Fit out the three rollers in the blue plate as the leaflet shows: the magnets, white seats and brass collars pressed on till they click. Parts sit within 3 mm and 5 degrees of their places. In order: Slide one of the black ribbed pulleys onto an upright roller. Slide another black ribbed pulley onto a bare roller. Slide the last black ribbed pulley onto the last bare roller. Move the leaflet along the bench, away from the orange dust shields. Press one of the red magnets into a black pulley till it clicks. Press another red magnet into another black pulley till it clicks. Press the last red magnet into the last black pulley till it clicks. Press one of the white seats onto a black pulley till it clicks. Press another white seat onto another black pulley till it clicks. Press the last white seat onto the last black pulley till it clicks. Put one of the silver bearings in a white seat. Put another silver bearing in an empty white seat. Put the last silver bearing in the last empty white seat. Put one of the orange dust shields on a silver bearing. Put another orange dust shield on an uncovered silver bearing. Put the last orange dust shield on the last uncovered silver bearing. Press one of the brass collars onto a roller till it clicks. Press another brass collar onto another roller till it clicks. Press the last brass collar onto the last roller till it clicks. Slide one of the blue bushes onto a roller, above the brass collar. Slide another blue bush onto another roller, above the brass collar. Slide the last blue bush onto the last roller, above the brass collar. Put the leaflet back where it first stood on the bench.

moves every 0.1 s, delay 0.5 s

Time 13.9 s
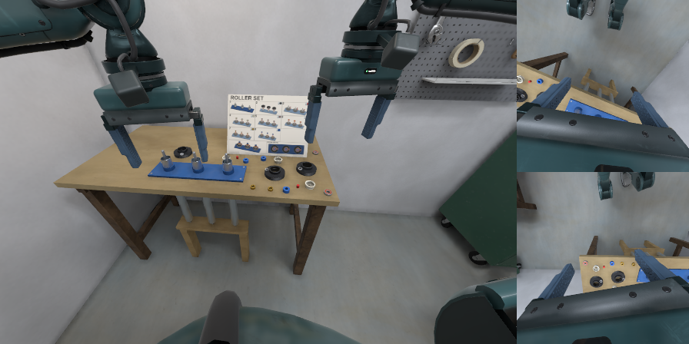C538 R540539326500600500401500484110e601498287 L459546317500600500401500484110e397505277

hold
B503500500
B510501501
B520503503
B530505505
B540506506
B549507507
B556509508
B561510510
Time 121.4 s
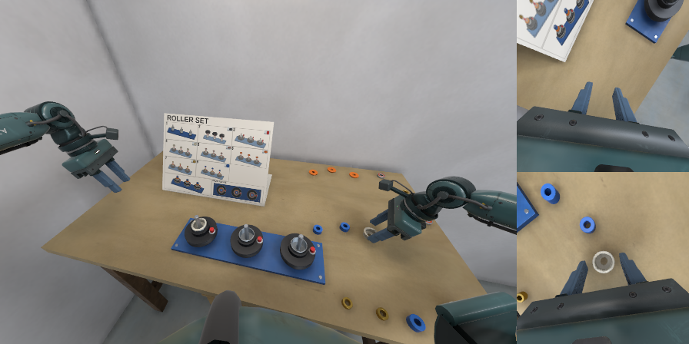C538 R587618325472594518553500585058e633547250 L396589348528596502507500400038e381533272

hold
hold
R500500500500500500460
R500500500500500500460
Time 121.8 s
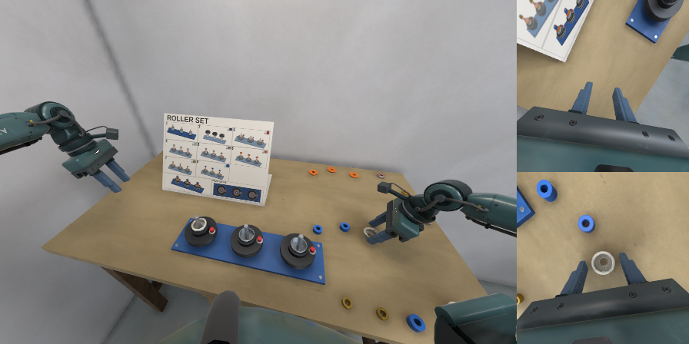C538 R587620325472594518553500585058e632546251 L396589348528596502507500400038e381533272

R500500500500500500460
R500500500500500500460
R500500500500500500460
hold
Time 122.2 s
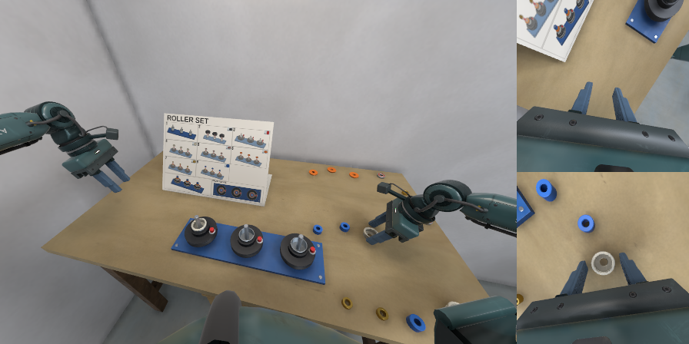C538 R587620325472594518553500585058e632546251 L396589348528596502507500400038e381533272

hold
hold
R500493500
R499485500
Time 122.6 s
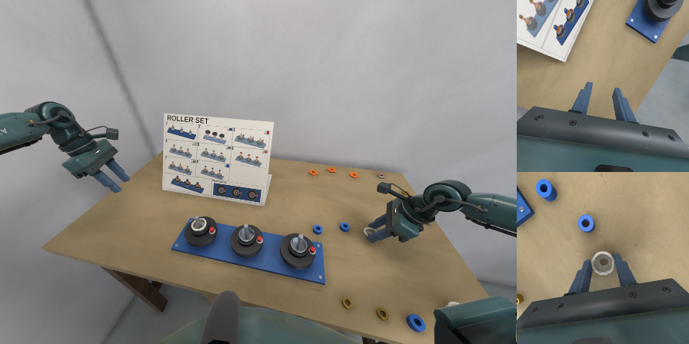C538 R587620325472594518553500585040e632546251 L396589348528596502507500400038e381533272

R495472499500499500500
R488462499500498500500
R477457498500497500500
R466459497500495500500
R456465496500494500500
R450471495500493501500
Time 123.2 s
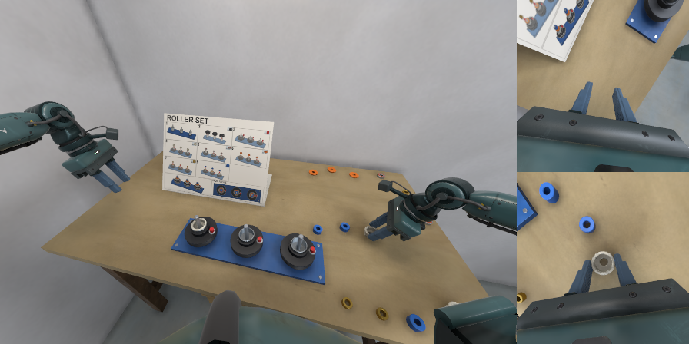C538 R586616325472594518553500585040e633546249 L396589348528596502507500400038e381533272

R447478495499493501500
R445483495500492500500
R444487495500492500500
R443490494500492501500e480478545
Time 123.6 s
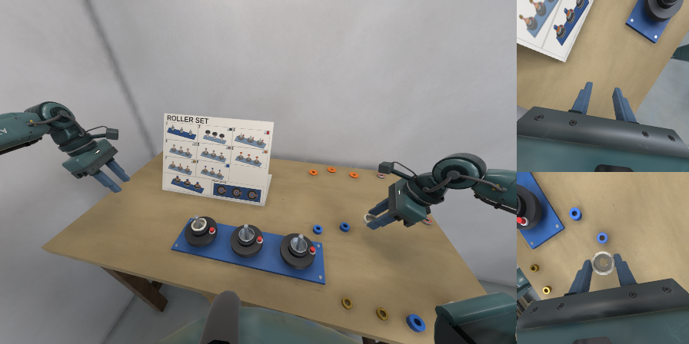C538 R576599324471594517549499587040e632544254 L396589348528596502507500400038e381533272

R442493494500492501500
R442495494500492501500
R442497494500492501500
R443497495500492501500
